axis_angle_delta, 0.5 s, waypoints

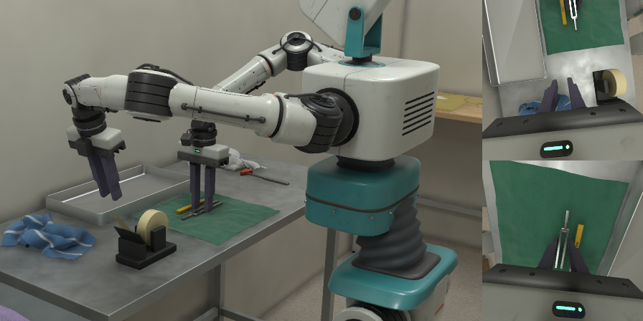R 467 32 839, 0 0 -100, 100 1 0, 30. L 534 292 929, 0 -31 -95, -100 -1 0, 26. Base. Camera -536 1354 1446, 53 -80 -28, -82 -57 3

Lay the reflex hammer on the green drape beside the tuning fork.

right position: 0.0 -0.2 2.1; rotation: 0.02 0.00 -1.00 1.0; gripper: 3.0
left position: 0.0 0.0 0.0
base: 0.0 0.0 0.0
